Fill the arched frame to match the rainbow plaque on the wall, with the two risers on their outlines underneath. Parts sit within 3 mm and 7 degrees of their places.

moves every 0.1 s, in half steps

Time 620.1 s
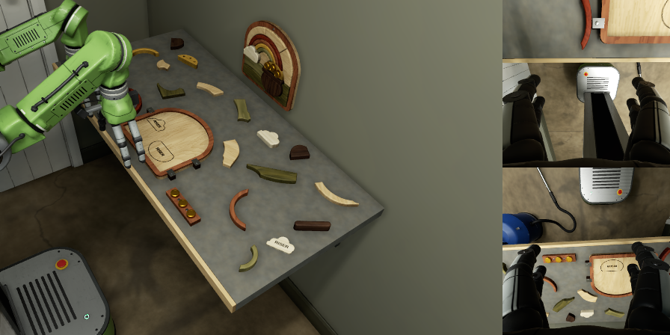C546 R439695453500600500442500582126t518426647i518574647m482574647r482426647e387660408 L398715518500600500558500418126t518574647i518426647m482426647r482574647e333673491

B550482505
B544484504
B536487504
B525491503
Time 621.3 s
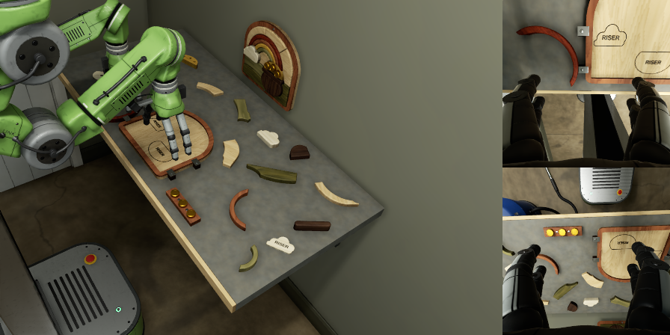C546 R465695462500600500441500581126t518426647i518574647m482574647r482426647e411660415 L423715526500600500559500419126t518574647i518426647m482426647r482574647e355673497

hold
hold
R496500499 L496498499t500499500i500501500m500501500r500499500
R501506504500502500500t500506500i500494500m500494500r500506500 L503500503500494500500t500494500i500506500m500506500r500494500
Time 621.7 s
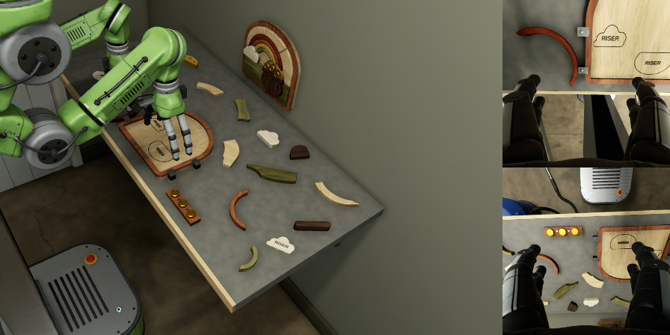C546 R465696462500600500441500581126t518426647i518574647m482574647r482426647e411661415 L424715526500600500559500419126t518574647i518426647m482426647r482574647e355673497

R504514512500504500500t500512500i500489500m500489500r500511500 L512500508500486500500t500488500i500512500m500512500r500488500
R514518522500506500500i500489500m500489500r500511500 L525500519500474500500t500488500i500512500m500512500r500488500
R521520531500510500500t500509499i500489499m500489499r500511499 L536502532500462500500t500491500i500511500m500511500r500489500
R532518541501514498500t500506500i500489500m500489500r500511500e534508531 L543500547500448500500t500494500i500511500m500511500r500489500
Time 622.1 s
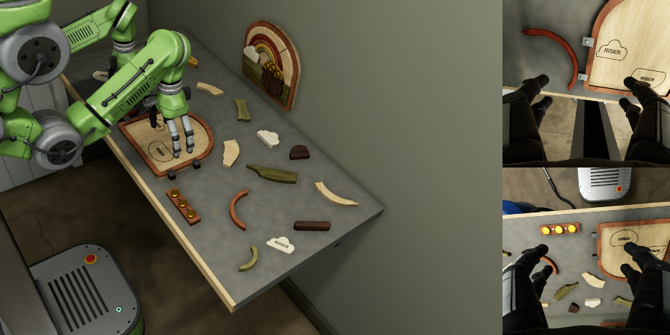C546 R467699465500600500444500583109t518438647i518563647m482563647r482437647e415664418 L427716529500600500570500429107t518562647i518438647m482438647r482562647e361673500

R539518546501516498500t500505500i500489500m500489500r500511500e538502537 L545500560500436500500t500495500i500511500m500511500r500489500e532502518
R546516544501516498500t500506500i500488500m500488500r500512500e542500538 L534498571501432498500t500495500i500511500m500511500r500489500
R552516539503518499500t500507500i500489499m500489499r500511499 L518498576500430500500t500494500i500511500m500511500r500489500
R554516534503518499500t500508500i500489494m500489494r500511494e544500537 L496500577502430501500t500492500i500511500m500511500r500489500
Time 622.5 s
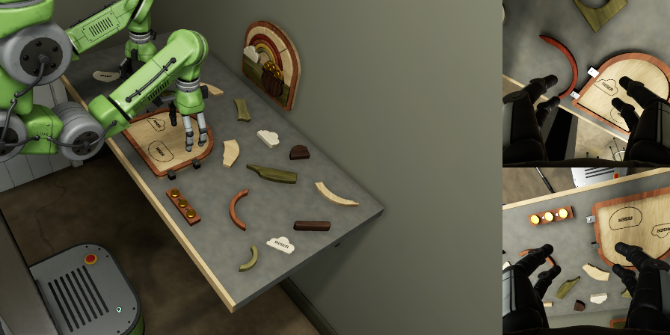C546 R477703475500600499454501589088t518445647i518549647m482549647r482451647e424664426 L436716543500600499595500469088t518555647i518451647m482451647r482549647e373673507

R558516527501518498500t500508500i500488488m500488488r500512488 L480498576503432499500t500492500i500509500m500509500r500490500
R560516521501518498500t500508499i500489486m500489486r500511486 L464498572501432498500t500491500i500505500m500505500r500495500
R562516517501518498500t500509495i500496493m500496493r500504493 L453498566500432500500t500491500i500503500m500503500r500497500
R564516512501518498500t500509492i500497495m500497495r500503495 L445500559502432501500t500501500
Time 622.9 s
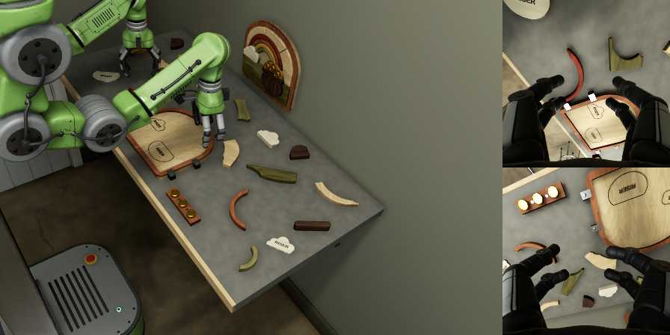C546 R491708481499600499468501595061t518457645i518534633m482534633r482467633e434665434 L430716561500600499596500527067t518543647i518460647m482460647r482539647e374674513

R565516508503518499500t500510488 L442500556502432501500t500494499i500514498m500514498r500486498
R566518504503518499500t500505493 L437500552502432501500t500498500i500501500m500501500r500499500
R565518502501518498500t500503495 L434500549502432501500t500496500
R566516500501518498500t500502496 L433500546499434502500t500498500
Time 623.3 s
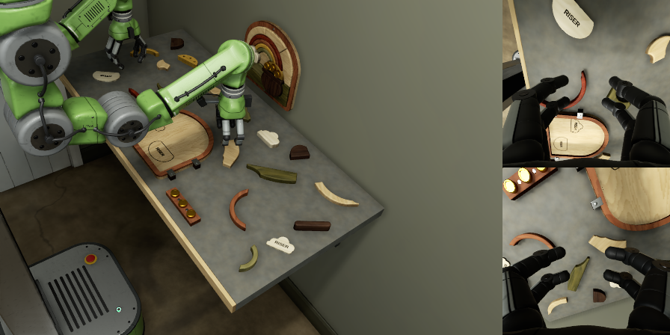C546 R506712483499600499481500598051t518465635i518532632m482532632r482468632e445665439 L416716573501600500570499571059t518540647i518465647m482465647r482535647e370676515

R566516498501518498500t500503500i500497499m500497499r500503499 L432500544499432502500
R565518495501518498500t500505501i500491497m500491497r500509497e546486514 L430500543502432501500
R564518493501516498500t500500499i500501500m500501500r500499500e547486512 L431500539502434501500e485496512
R565516491501516496500t500500497 L437498533499442502500
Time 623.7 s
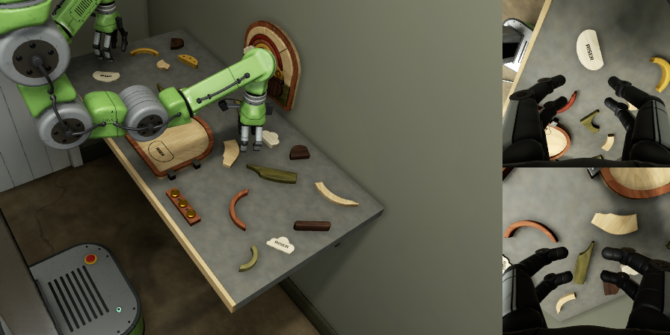C546 R520716483499600499494500600042t518469634i518527630m482527630r482473630e455663443 L402717583501600500526500596060t518539647i518462647m482462647r482538647e367677518

R567516490501518496500t500498497i500505501m500505501r500495501 L448498526499452502500
R566518487501518498500 L464498517502466501500
R564516486501518498500 L478498509502480501500
R557510488501516498500 L488498504500490500500
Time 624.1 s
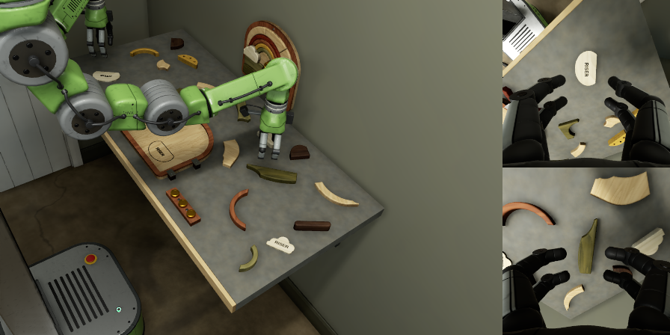C546 R534720481499600500507500600048t518468631i518532631m482532631r482468631e466659445 L393716588500600500499500600060t518539647i518462647m482462647r482538647e365677519

R546502489501512498500
R531498490501508498500
R517498493501506498500
R508498496
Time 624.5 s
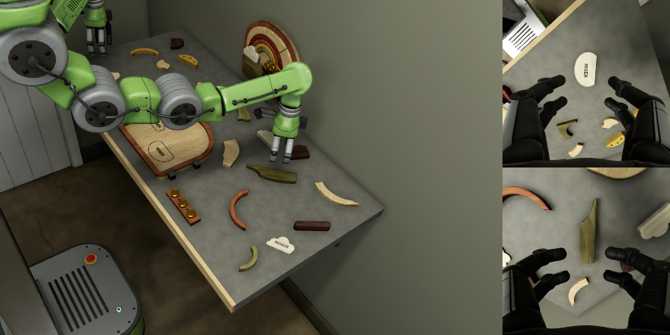C546 R542720480499600500514500599049t518468631i518532631m482532631r482468631e473656446 L393716588500600500498500600060t518539647i518462647m482462647r482538647e365677520

hold
hold
hold
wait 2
R497498497 L499498497
